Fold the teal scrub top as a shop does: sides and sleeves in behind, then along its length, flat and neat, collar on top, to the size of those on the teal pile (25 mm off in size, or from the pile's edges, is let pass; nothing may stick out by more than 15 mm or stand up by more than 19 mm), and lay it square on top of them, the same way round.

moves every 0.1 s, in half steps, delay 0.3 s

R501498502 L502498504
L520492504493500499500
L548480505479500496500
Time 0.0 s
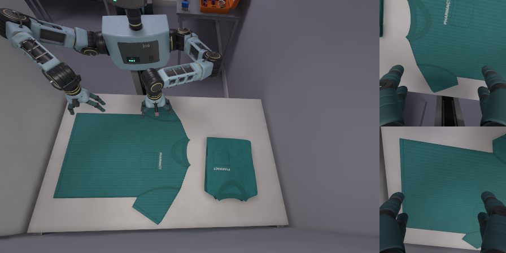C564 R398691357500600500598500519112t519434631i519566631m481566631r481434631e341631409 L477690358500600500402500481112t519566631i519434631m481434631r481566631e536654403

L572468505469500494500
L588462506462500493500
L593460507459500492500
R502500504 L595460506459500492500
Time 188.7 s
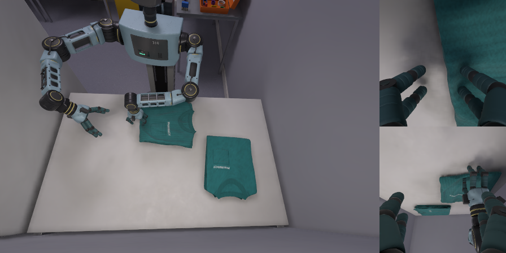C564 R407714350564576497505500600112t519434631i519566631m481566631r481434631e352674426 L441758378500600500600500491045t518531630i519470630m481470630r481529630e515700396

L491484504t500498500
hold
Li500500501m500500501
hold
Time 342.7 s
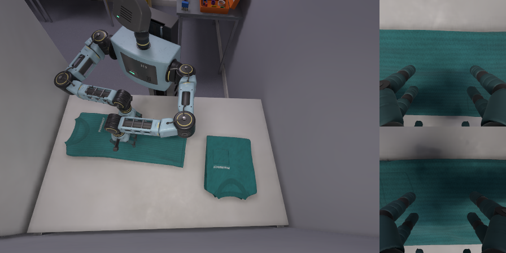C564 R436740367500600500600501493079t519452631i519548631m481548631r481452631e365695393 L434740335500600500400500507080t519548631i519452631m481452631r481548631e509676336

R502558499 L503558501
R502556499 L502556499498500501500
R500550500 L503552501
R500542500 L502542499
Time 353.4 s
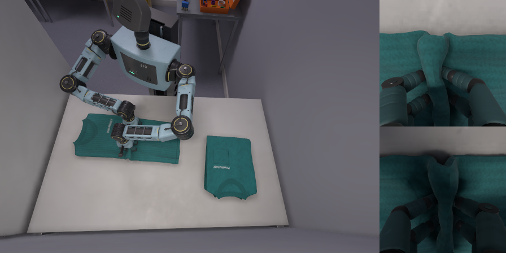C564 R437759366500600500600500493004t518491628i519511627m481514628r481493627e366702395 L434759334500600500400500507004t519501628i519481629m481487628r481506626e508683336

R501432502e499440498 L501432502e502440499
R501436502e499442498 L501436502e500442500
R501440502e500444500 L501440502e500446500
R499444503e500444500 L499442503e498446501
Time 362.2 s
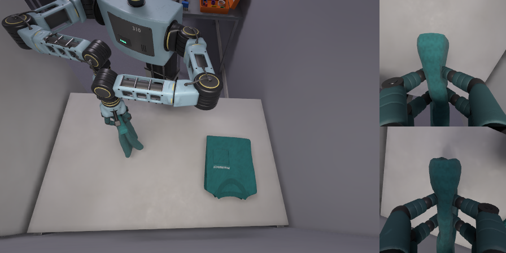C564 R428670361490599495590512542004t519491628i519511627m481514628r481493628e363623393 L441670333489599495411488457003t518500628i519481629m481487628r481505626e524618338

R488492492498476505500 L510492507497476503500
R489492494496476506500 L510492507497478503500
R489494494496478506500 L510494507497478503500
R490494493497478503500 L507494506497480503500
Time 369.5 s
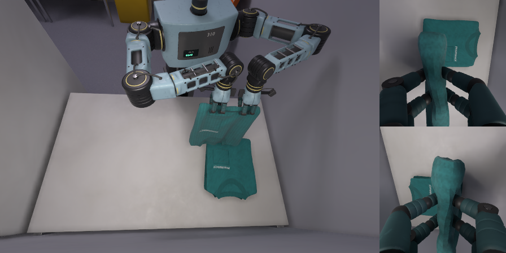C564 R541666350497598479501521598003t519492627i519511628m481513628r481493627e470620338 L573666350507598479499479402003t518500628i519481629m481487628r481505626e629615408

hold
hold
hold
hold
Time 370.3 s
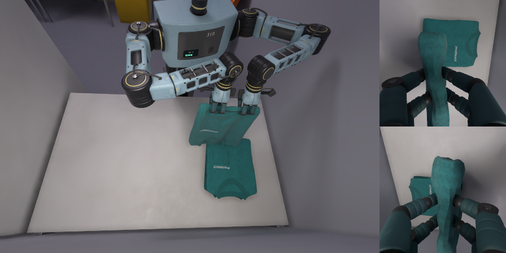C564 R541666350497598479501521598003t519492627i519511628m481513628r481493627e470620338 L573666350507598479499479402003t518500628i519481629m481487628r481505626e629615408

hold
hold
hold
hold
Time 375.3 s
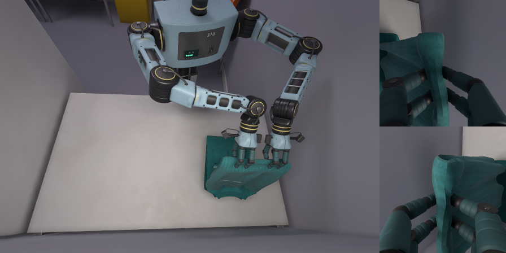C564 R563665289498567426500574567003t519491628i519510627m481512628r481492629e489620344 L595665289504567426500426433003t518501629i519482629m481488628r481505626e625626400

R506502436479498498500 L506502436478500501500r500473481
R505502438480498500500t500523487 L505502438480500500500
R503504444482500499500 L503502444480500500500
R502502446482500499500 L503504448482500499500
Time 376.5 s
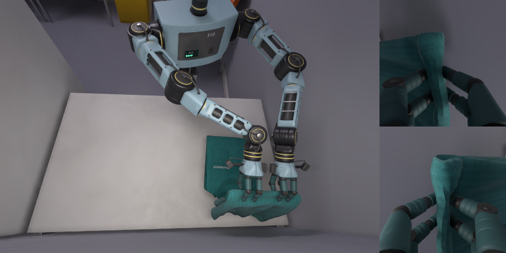C564 R567667264498547412500588547003t519491629i519510627m481511628r481492629e501629350 L599667264505547412500412453003t518501630i519482629m481488628r481506627e612633388

L497498503498500501500
hold
hold
R495498504
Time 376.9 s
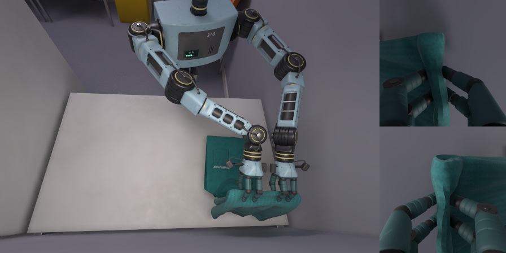C564 R567667264498547412500588547003t519491629i519510627m481511628r481492629e501629350 L599667264505547412500412453003t518501630i519482629m481488628r481506627e612634388

hold
hold
hold
Rr500535474
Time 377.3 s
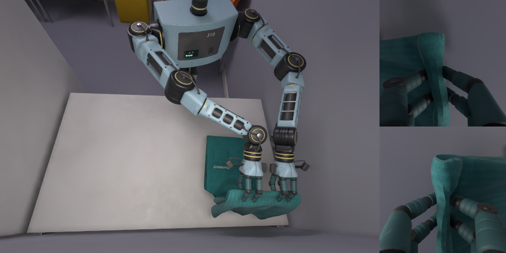C564 R567667264498547412500588547003t519491629i519510627m481511628r481492629e501629350 L599667264504547412500412453003t518501630i519482629m481488628r481506627e612634388

L497498503
hold
hold
hold
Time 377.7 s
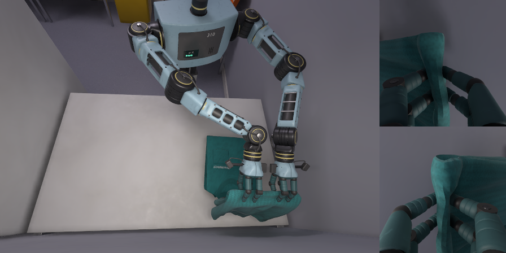C564 R567667264498547412500588547003t519491629i519510627m481511628r481492630e501629350 L599667264504547412500412453003t518501630i519482629m481488628r481506627e612634388

hold
hold
hold
hold
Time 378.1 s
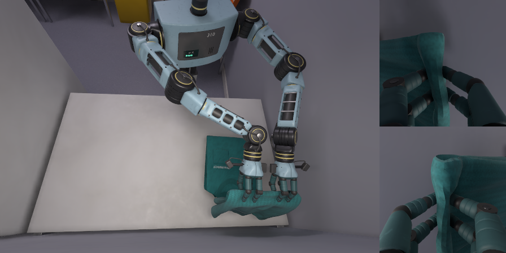C564 R567667264498547412500588547003t519491629i519510627m481511628r481492630e501629350 L599667264504547412500412453003t518501630i519482629m481488628r481506627e612634388

hold
hold
hold
hold
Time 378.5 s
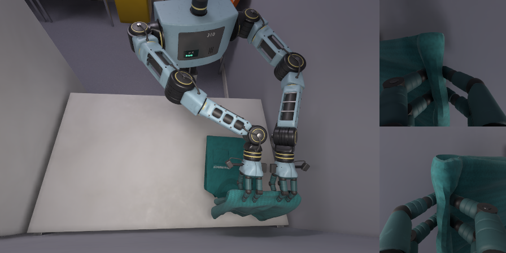C564 R567667264498547412500588547003t519491629i519510627m481511628r481492630e501629350 L599667264504547412500412453003t518501630i519482629m481488628r481506627e612634388

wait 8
R495510504 L497510503
R495522504 L497520503e491504495
R496532506 L496530506
R496536506 L497534508
R494536511502500499500 L497538512502500499500
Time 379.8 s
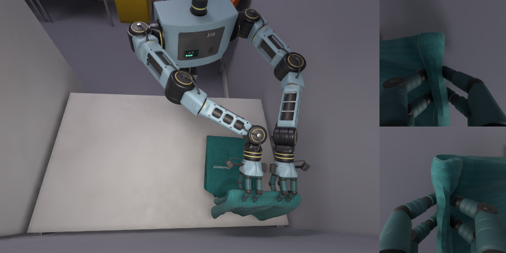C564 R567667264498547412500588547003t519491629i519510627m481511628r481492630e501630350 L599668264504547412500412453003t518501630i519482629m481488628r481506627e611634388

R495536518506500499500 L497538517506500499500
R494534527509500500500 L496536526509500500500
R494534531513500501500 L495536533512500501500
R496534539513500501500 L497534538513500501500
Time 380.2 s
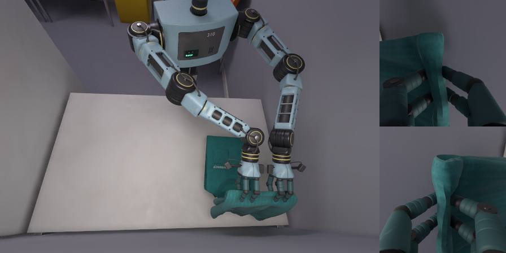C564 R567674265498547412500588547003t519491629i519510627m481511628r481492630e502633350 L599674265505547412500412453003t518501630i519482629m481488628r481506627e612636388

R495534544513500501500 L497534543513500501500
R495536548513500499500e488500492 L497534547513500499500
R495536548513500499500 L498536549513500499500
R496536550511500500500i500468479 L497538552513500499500
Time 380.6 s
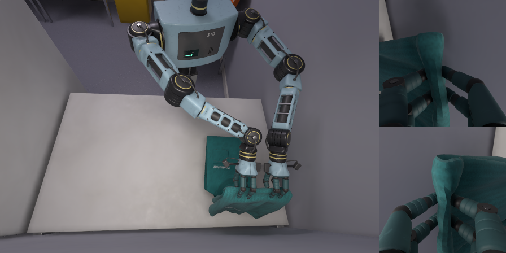C564 R567680269498553415500585553003t519491629i519510628m481512628r481492630e500634349 L598680269504553415500415447003t518501630i519482629m481488628r481506627e614637390

R496538550512500501500m500468479 L497538552512500501500
R495540553512500501500 L498540554512500501500
R496542554512500501500 L498540554511500500500i500538477
R497542556511500500500 L497540556511500500500
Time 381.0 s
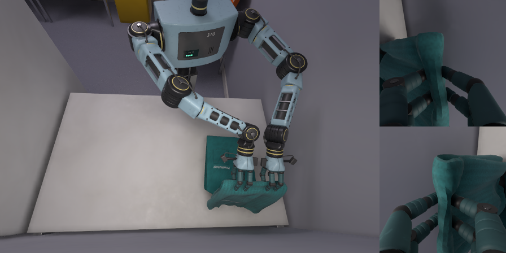C564 R567686277498559419500581559003t519491629i519510628m481512628r481492629e498634348 L598686277505559419500419441003t518501630i519482629m481488628r481506627e619638394

R497542556511500500500 L497542556511500500500e519506522
R495542557511500500500 L497544558509500500500e519506522
R495544557511500500500 L497544558509500500500
R496544559509500500500 L497544558509500500500
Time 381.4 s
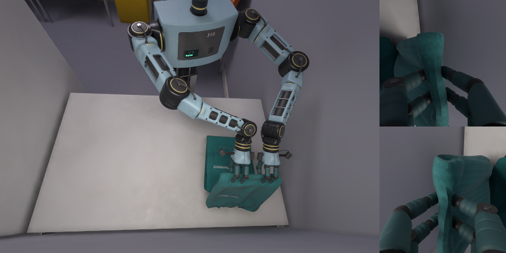C564 R567693285498563423500577563003t519491629i519511628m481512628r481492629e496636347 L598693285505564423500423436003t518501630i519482629m481488628r481506627e623640399

R496544559509500500500 L497544558511502500500
R496544559509500500500 L497546558512500501500
R497544558511500500500 L498544560511500500500
R497544558511500500500 L496544559511500500500
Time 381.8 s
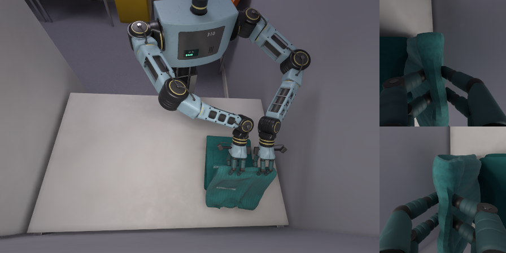C564 R567700295498568426500574568003t519491629i519511628m481512628r481492629e496638347 L598700295505567426500426433003t518501630i519482630m481488628r481505627e626641403

R497544558511500500500 L497544558509500500500
R497544558509500500500 L497544558509500500500
R497544556509500500500 L497544558509500500500
R497544556509500500500e509518509 L497542556509500500500
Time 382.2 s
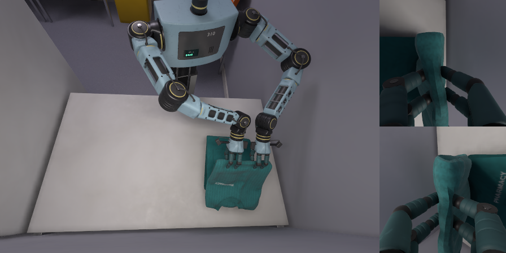C564 R567708304498572430500570572003t519492629i519511628m481512628r481492629e496642348 L598708304504572430500430428003t518501630i519482630m481488628r481505627e629643408

R497542556509500500500 L497542556509500500500e510504517
R497542556509500500500i500467478m500467478 L499542555509500500500e508508518
R496540554509500500500 L498540554509500500500e508506518
R497540552 L498540554
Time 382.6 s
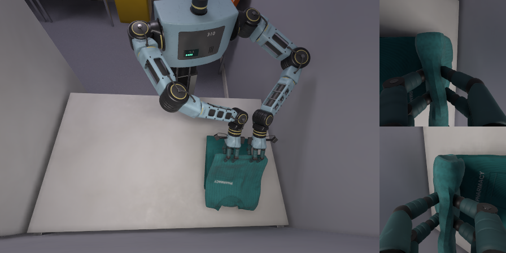C564 R567716313498575434500566575003t519492629i519511628m481512628r481493629e497645349 L598716313504575434500434425003t518500630i519482630m481488628r481505627e631646412

R497540552506500499500 L497538552506500499500
R497536552506500499500 L497538552m500531480
R496536550 L498536549504500500500
R497534547504498500500 L497534547504500500500
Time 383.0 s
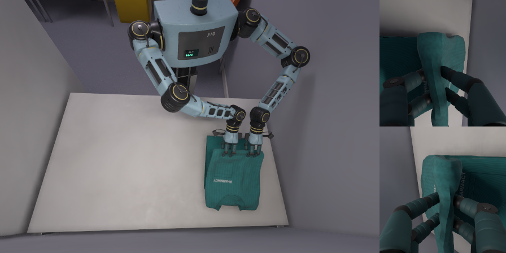C564 R566723322498577437500563577003t519492629i519511628m481513628r481493629e498648351 L598723322504578437500437422003t518500630i519481630m481488628r481505627e632647416

R496532545504498500500 L496532545504500500500
R497530543504500500500 L498530545504500500500
R496528541 L497528543
R497528538503500501500 L497526538
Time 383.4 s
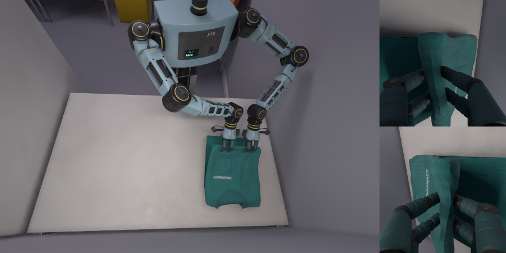C564 R566729330498579439500561579003t519492629i519511628m481513629r481493629e499652353 L598729329504579439500439421003t518500630i519481630m481488628r481505627e633649420

R497524537503500501500 L498526536502500499500
R498524534 L498524534
R498520529 L498520529503500501500
R496514521 L498512521
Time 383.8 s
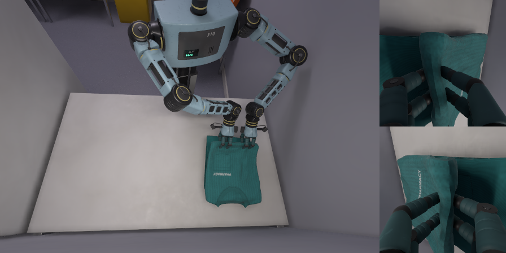C564 R566733336498580440500560580003t519492629i519511628m481513629r481493629e500655355 L598734336504580440500440420003t518500630i519481630m481488628r481505627e634651423

R497506512 L499506512
hold
L497500503
hold
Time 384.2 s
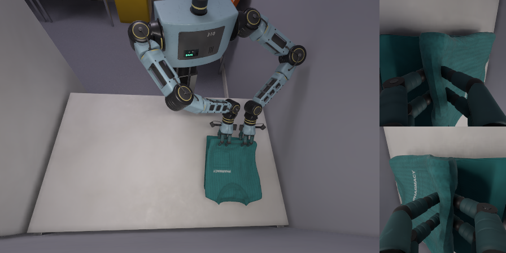C564 R566737340498581441500559581003t519492629i519511628m481513629r481493629e501657357 L598737340504581441500441419003t518500630i519481630m481488628r481505626e634652425

hold
hold
hold
R496498502
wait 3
R496498502
hold
hold
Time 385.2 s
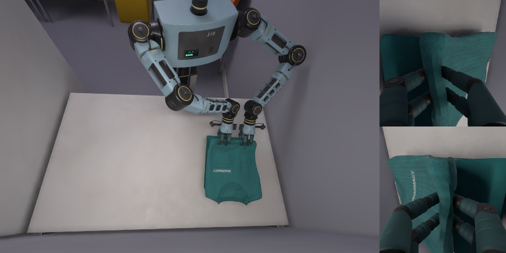C564 R566737340498581441500559581003t519492629i519511628m481513629r481493629e501657357 L598737340504581441500441419003t518500630i519481630m481488628r481505626e634652425

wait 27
Le496522515
Le492542532
Le486556543
Le481562546
Le476564548
Le470566546
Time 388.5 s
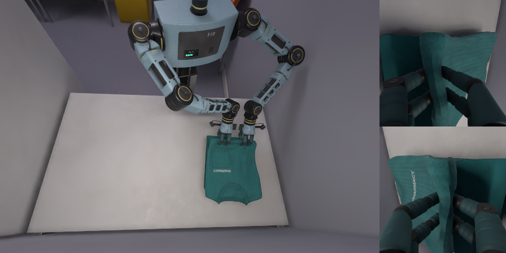C564 R566737340498581441500559581003t519492629i519511628m481513629r481493629e501657357 L598737340503581441500441419003t518500630i519481630m481488628r481505626e633657429

Le464568547
L501498502e457570546
Le448572545
L501498502499498498500e436574544
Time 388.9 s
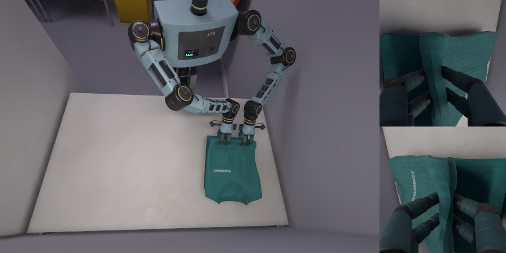C564 R566737340498581441500559581003t519492629i519511628m481513629r481493629e501657357 L598737340503581442500442419003t518500630i519481630m481488628r481505626e629667437

Le425576542
Le417574539
R496502506 L501504508
R497508512 L502508514
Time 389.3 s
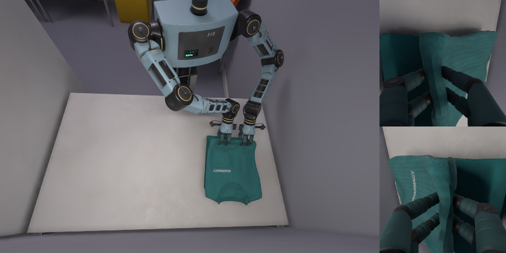C564 R566737340498581441500559581003t519492629i519511628m481513629r481493629e501657357 L598737340503581441500441419003t518500630i519481630m481488628r481505626e620679444

R497512519 L500512520
R499516522 L500514524
R499518527e503520516 L499516527
R498520529e499526518 L498518529
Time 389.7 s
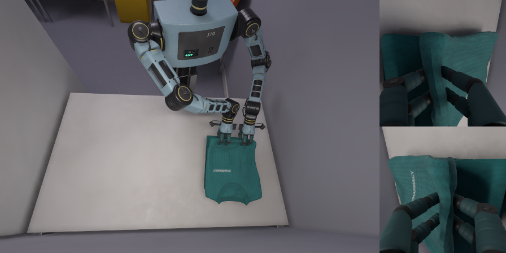C564 R566738341498581441500559581003t519492629i519511628m481513629r481493629e501658358 L598738341504581441500441419003t518500630i519481630m481488628r481505626e613685448

R497520532 L498520529
R495520533 L497520532
R495518533 L497518532
R496516530e500520515 L496516530e509490520
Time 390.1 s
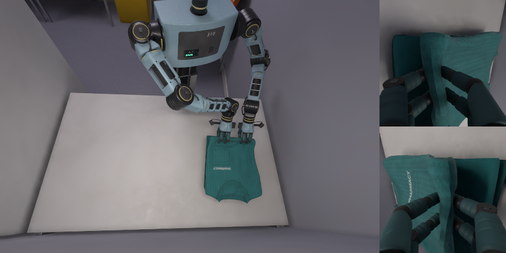C564 R566741345498581441500559581003t519492629i519511628m481513629r481493629e502661360 L598741346504581441500441419003t518500630i519481630m481488628r481505626e613685452

R497514528e497522517 L497514528e495500522
R497512523e496522515 L500514524e473512527
R497508517 L501508517e469516523
L501504513e478512514
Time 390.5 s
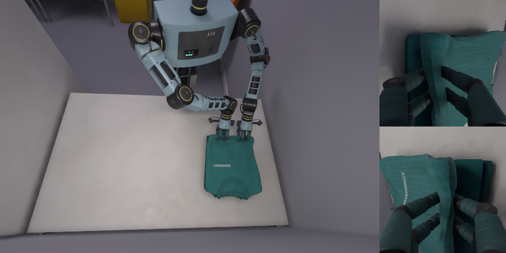C564 R566744350498581441500559581003t519492629i519511628m481513629r481493629e502665363 L598744350504581441500441419003t518500630i519481630m481488628r481505626e613684456

Le489506505
hold
hold
hold
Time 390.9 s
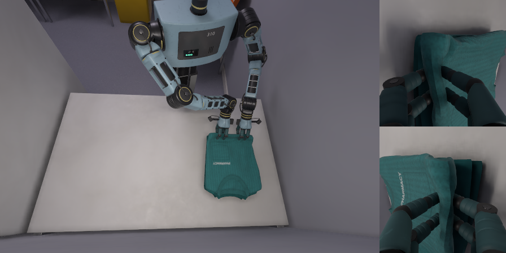C564 R566745353498581441500559581003t519492629i519511628m481513629r481493629e502666364 L598745353504581441500441419003t518500630i519481630m481488628r481505626e609686459

hold
L498498501
hold
hold
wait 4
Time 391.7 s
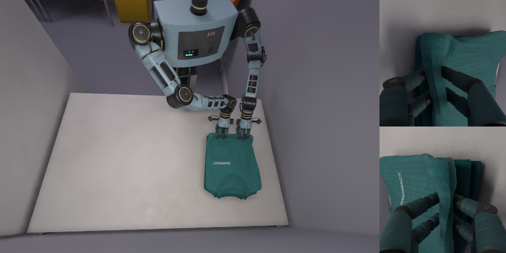C564 R566745353498581441500559581003t519492629i519511628m481513629r481493629e502666364 L598746353504581441500441419003t518500630i519481630m481488628r481505626e609686459

R496496502502500499500 L496496502502500499500
R497494503504500498500t500516491i500473484m500473484r500527481 L495494502504500498500t501483488i500532483m500524486r500480487
R497492503506500499500t500496500i500496498m500495498r500502497 L495490502504500500500t500507499i500510496m500502498r500503500
R498488505506500499500t500475503i500521503m500520503r500475502 L495488504506500499500t500528502i500486501m500479503r500527504
R497486508509500500500t500470502i500528502m500526502r500468501 L497486508509500500500t500533502i500479501m500473503r500534504
R496486511511500500500t500470501i500532502m500530502r500466501 L499486512511500500500t500537500i500474502m500471503r500534503
R496488515511500500500t500486499i500517500m500516500r500481500 L498486516511500500500t500519499i500485501m500484501r500518501
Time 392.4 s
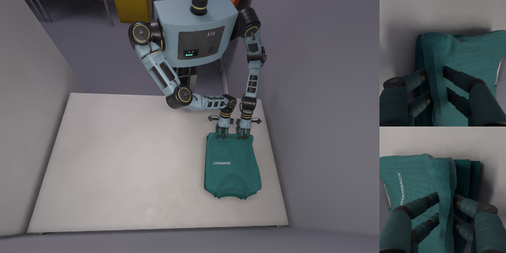C564 R566744353498582443500557582011t519486630i519513629m481515629r481489629e501666363 L598745353504582443500443418010t518509630i519483629m481486628r481510628e609686459

R498488521511500500500t500496500i500506500m500506500r500494500 L497486519511500500500t500507499i500494500m500494500r500506500
R497490528511500500500t500502500 L496488526513500501500
R497490532513500501500m500499500 L497490532513500501500i500501500m500501500
R497490537513500501500i500499500m500499500 L495490537513500499500
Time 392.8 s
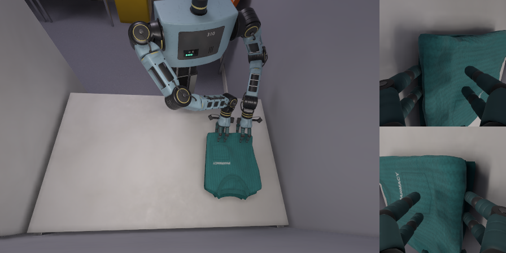C564 R566742355498585448500552585065t519459631i519540631m481540631r481459631e500665361 L598743355504585448500448415064t518541631i519460631m481460631r481540631e611685458

R496488539513500501500r500501500 L496488539513500499500
R496480539513500499500 L496480539513500499500
R498470534513500499500 L498470534513500501500
R496460521511500500500 L499462522512500501500
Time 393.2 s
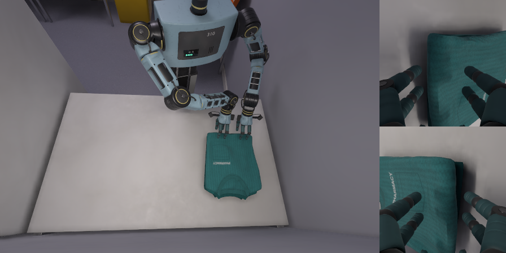C564 R565741361498589454500546589062t519461631i519539631m481539631r481461631e499665361 L598741361504589454500454411062t518540631i519461631m481461631r481539631e612683460

R493454508511500500500 L500454511512502503500
R488446497513500499500 L504446498512502503500
R487438490514500498500 L507438492514502502500
R485432485516500497500 L507434486515502504500
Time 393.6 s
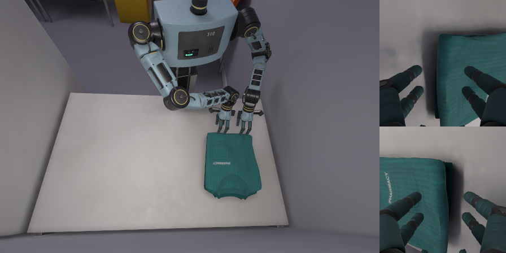C564 R565736365498592460500540592062t519461631i519539631m481539631r481461631e498664359 L598736365504592460500460408062t518540631i519461631m481461631r481539631e615681461

R485430481517498499500 L506430484518502505500
R482430475515498500500 L504430479515502504500
R482430471513500499500 L504430474514502502500
R481432462511500500500 L504430465512500501500
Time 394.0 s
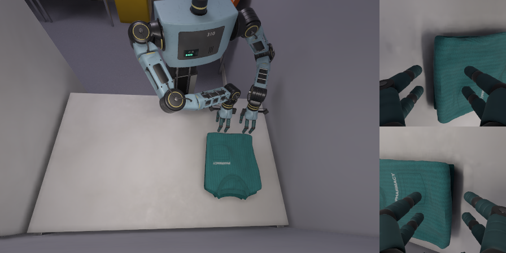C564 R563725363500595468500532595062t519461631i519539631m481539631r481461631e493660353 L599726364501595468500468405062t518540631i519461631m481461631r481539631e618680455

R482432455509500500500 L505432458509500500500
R481436447507500501500 L507434451509500500500
R483438442506500499500 L506438445e510480414
R482444436506500499500 L507442438506500499500e514470413
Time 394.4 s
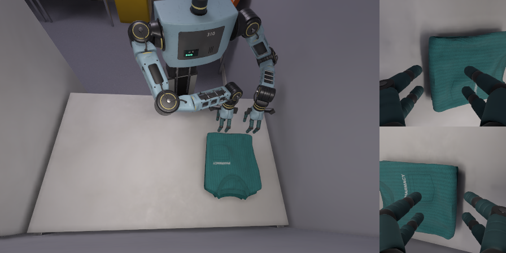C564 R561714358500597475500525597062t519461631i519539631m481539631r481461631e488656348 L600715358500597475500475403062t518540631i519461631m481461631r481539631e620679444

R482448431506500499500 L508448435506500499500e516458414
R483456433506500499500 L508454435506500499500e513454417
R484460435504500500500 L509458437506500499500e510454423
R486468439504500500500 L506464440e502464431
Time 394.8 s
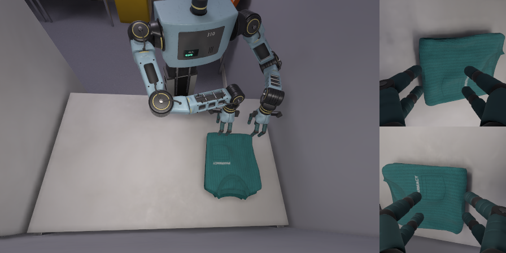C564 R558705347500598479500521598062t519461631i519539631m481539631r481461631e483651344 L602706349500598479500479402062t518540631i519461631m481461631r481539631e621676430

R487474447504500500500 L505470447502500499500
R490482463 L502480464502500499500
hold
hold
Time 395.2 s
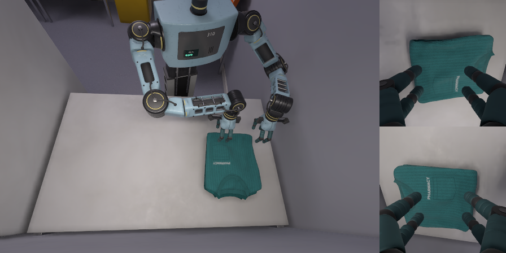C564 R556700337500598482500518598062t519461631i519539631m481539631r481461631e480648342 L603700339500598482500482402062t518540631i519461631m481461631r481539631e622669419

hold
hold
hold
L500514500
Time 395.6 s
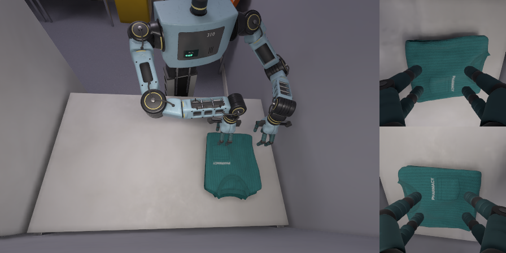C564 R556698334500599483500517599062t519461631i519539631m481539631r481461631e479647342 L604699336500599483500483401062t518540631i519461631m481461631r481539631e622668416

L502528499503498501500
L504542498504498500500
L504550498504498500500
L504560498506500499500
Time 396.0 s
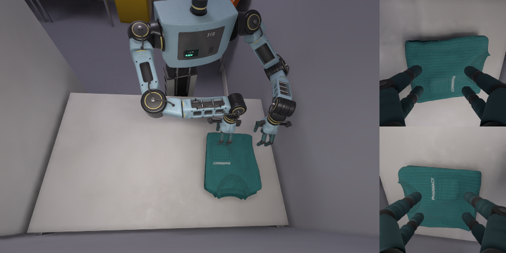C564 R556698334500598483500517598062t519461631i519539631m481539631r481461631e479647342 L604700336500599483500483401062t518540631i519461631m481461631r481539631e622669416

L503566497506500499500
L505572496506498499500
L506574495506498499500
L506578495508498499500
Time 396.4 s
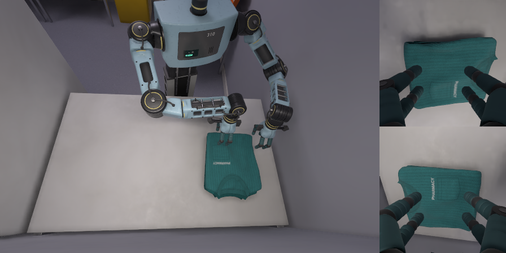C564 R556698334500598483500517598062t519461631i519539631m481539631r481461631e479647342 L605710335500599487501487401062t518540631i519461631m481461631r481539631e620670416

L506578495508498499500
L506580495508498499500
L507578497506498499500
L507576497506498499500
